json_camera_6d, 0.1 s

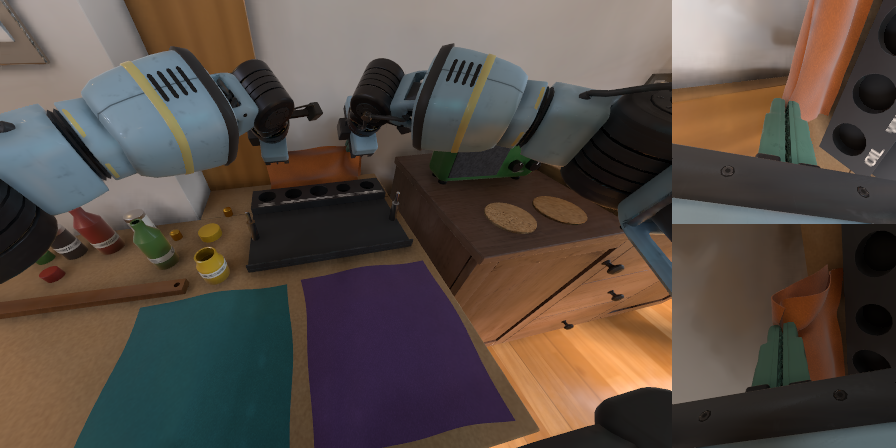R 36 -196 560, -14 5 99, 15 99 -2, 2. L -137 -173 533, -14 5 99, 14 99 -3, 2. Base. Head -11 43. Camera 368, 0 -73 -68
{"right": {"position": [0.036, -0.196, 0.560], "rotation": [0.978, -0.143, 0.149, 0.149, 0.989, -0.024], "gripper": 0.002}, "left": {"position": [-0.137, -0.173, 0.533], "rotation": [0.980, -0.130, 0.150, 0.136, 0.990, -0.032], "gripper": 0.002}, "base": [0.000, 0.000, 0.000], "head": [-0.200, 0.747]}

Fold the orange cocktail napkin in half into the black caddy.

{"right": {"position": [0.037, -0.192, 0.558], "rotation": [0.978, -0.144, 0.149, 0.149, 0.989, -0.023], "gripper": 0.000}, "left": {"position": [-0.136, -0.169, 0.531], "rotation": [0.980, -0.130, 0.150, 0.136, 0.990, -0.031], "gripper": 0.000}, "base": [0.000, 0.000, 0.000], "head": [-0.200, 0.747]}
